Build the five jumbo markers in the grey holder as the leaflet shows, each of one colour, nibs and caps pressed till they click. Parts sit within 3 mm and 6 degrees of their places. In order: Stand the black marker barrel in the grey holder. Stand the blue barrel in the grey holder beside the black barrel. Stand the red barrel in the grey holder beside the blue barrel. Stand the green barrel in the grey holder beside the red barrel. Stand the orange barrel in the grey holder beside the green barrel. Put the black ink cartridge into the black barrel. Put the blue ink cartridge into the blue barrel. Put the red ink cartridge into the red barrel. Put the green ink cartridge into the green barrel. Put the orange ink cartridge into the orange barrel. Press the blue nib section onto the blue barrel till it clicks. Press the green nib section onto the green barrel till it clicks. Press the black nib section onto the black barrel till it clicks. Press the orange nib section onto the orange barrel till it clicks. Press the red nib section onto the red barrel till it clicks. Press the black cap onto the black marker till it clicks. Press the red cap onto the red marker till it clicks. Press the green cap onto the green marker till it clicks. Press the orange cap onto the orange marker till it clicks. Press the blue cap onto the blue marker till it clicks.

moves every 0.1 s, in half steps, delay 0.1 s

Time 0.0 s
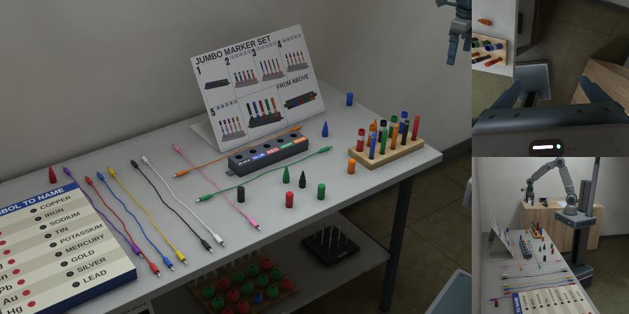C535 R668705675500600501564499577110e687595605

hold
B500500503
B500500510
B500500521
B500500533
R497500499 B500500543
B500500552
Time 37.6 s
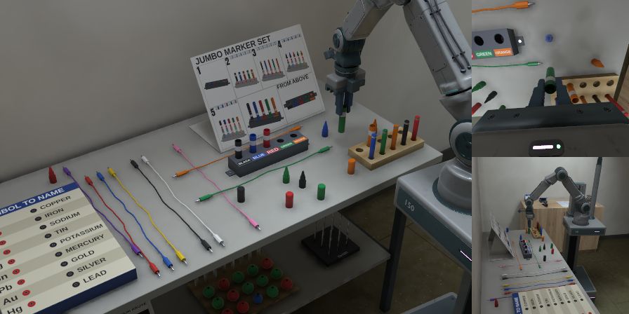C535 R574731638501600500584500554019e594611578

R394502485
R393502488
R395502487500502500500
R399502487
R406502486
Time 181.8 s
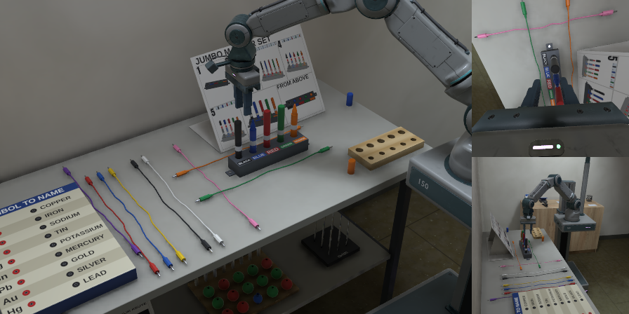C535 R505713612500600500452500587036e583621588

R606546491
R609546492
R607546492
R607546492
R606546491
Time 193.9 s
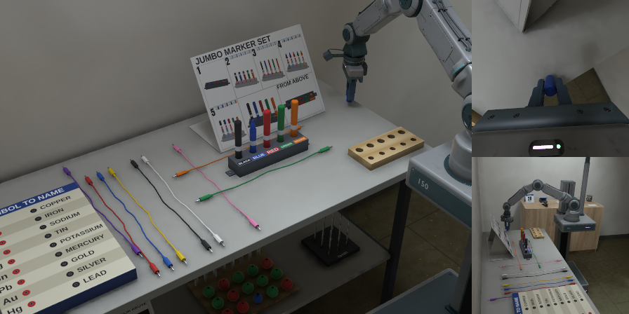C535 R594753702500600500496500600020e621642636

R446420446499500498500
R432440430
R424456423
R422462422
R421464420
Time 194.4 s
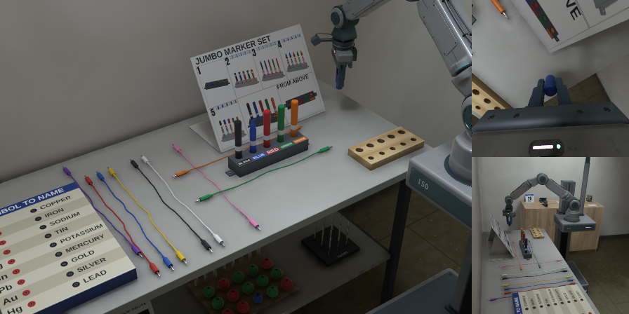C535 R578734687500600501496499600020e614625622

R421464420
R421466420
R421466420
R421466420
R421464420
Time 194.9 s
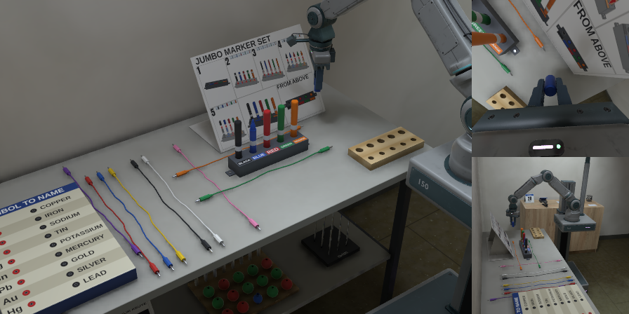C535 R559726669500600500496500600020e607619612

R421466420
R421466420
R421466420e474492463
R421466420
R421464420
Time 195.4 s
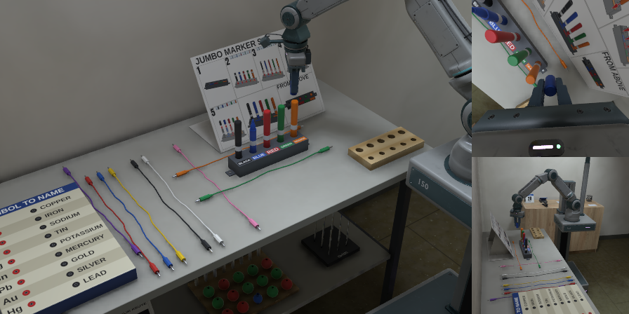C535 R539717649500600500496500600020e599615601

R421466420
R421468420
R422476422
R427506428
R438536438
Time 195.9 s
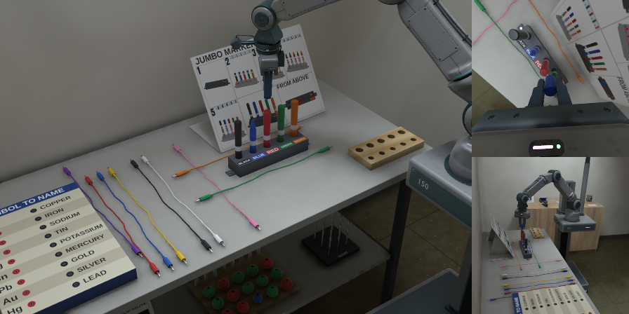C535 R518709629500600500496500600020e591616591

R463552462
R484546485
R499530498
hold
hold
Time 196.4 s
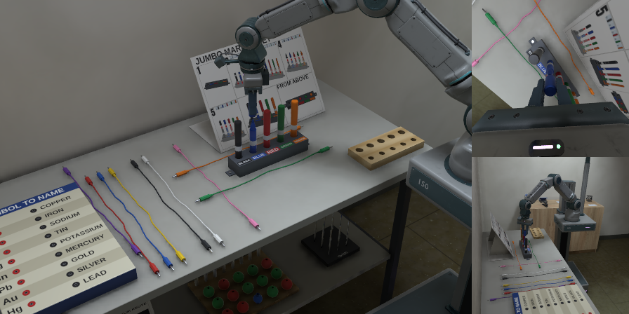C535 R509718621500600500496500600020e583622589

R502498499
hold
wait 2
R500510500
R499522498
R499532498
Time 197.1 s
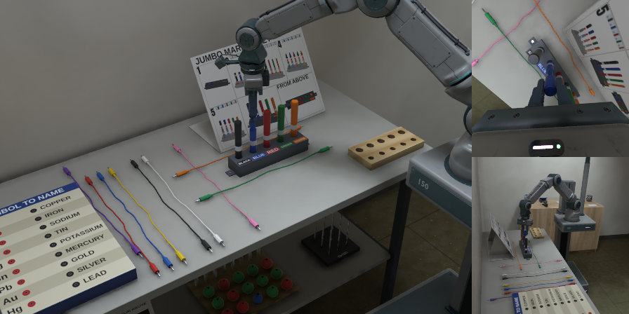C535 R510719621500600500496500600020e583622589

R499536498
R502534499
R502532499
R502528499
R500526500
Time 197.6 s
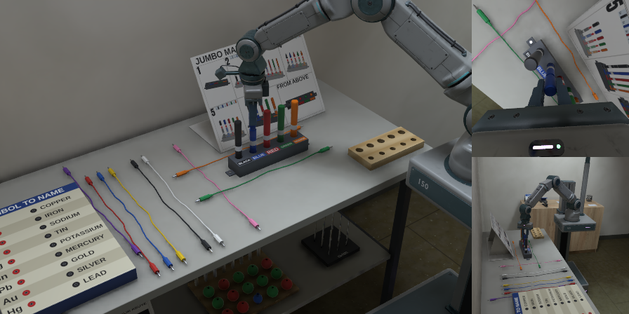C535 R510727620500600500496500600020e581626590

R498520501
R500524500
hold
R502520499
R502508499
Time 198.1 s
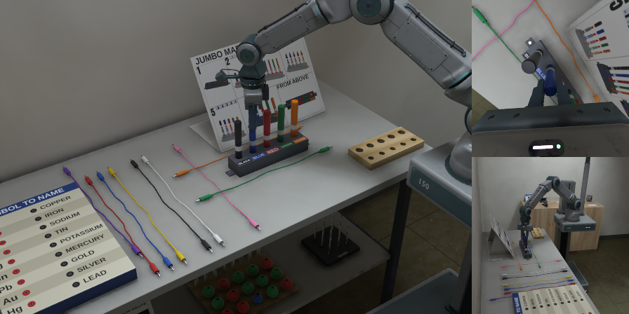C535 R509729620499600500496500600020e580627590

R502494499
R500486500
R500482500
hold
R500496500
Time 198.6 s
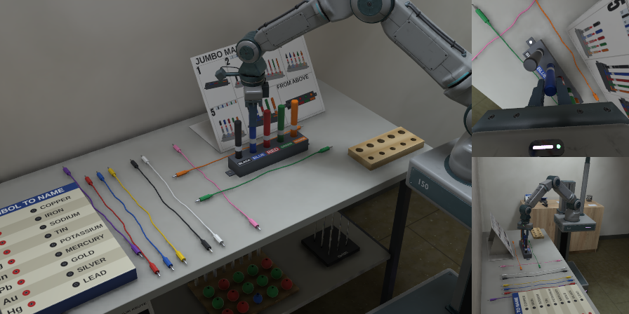C535 R510727620500600500496500600020e581626590

hold
hold
R502508499
R500518500500500500520
R500516500
hold
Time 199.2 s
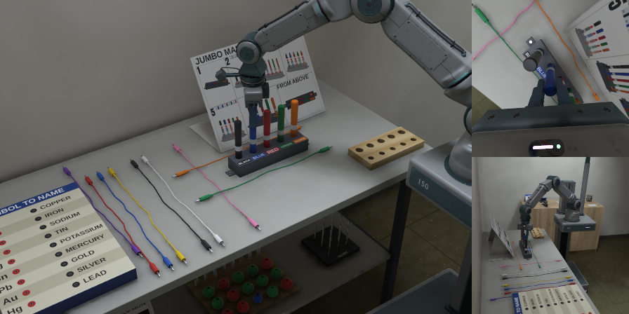C535 R510729620500600500496500600026e580626590

hold
R502494499
R500468500
R502434499500500500540
R506408493
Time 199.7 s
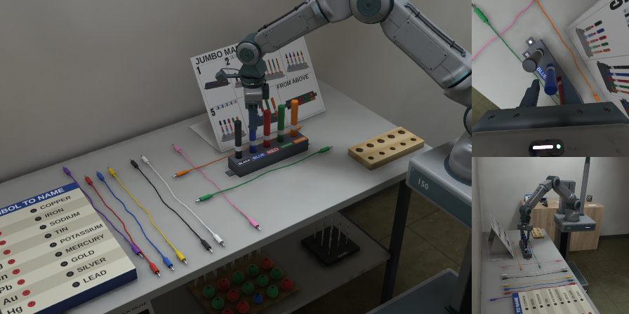C535 R510727620500600500496500600040e581626590

R513402481
R522410466
R529422453
R528444456
R522464466
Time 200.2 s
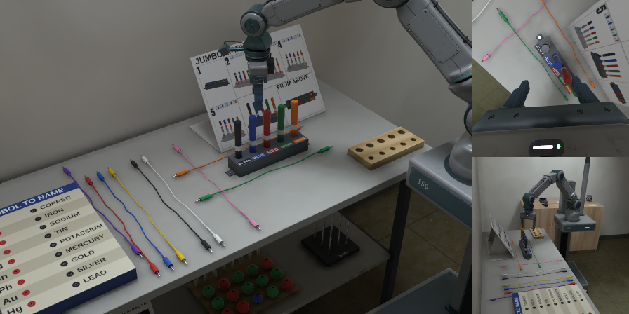C535 R514705614499600500496500600080e590613583

R510484484
R504494494
hold
R500500500
hold
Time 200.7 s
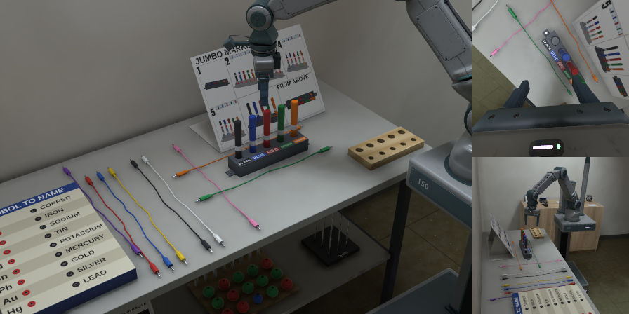C535 R516700610500600500496500600080e593609580

hold
hold
hold
hold
hold
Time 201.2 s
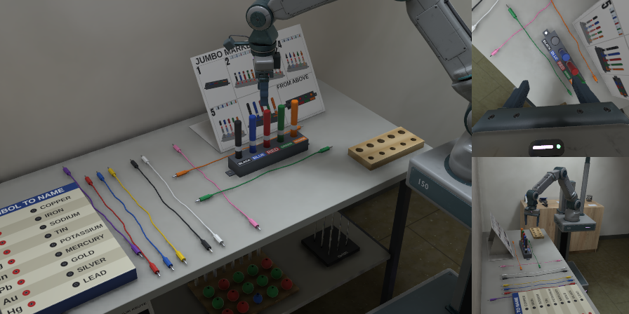C535 R516700610500600500496500600080e593609580

done
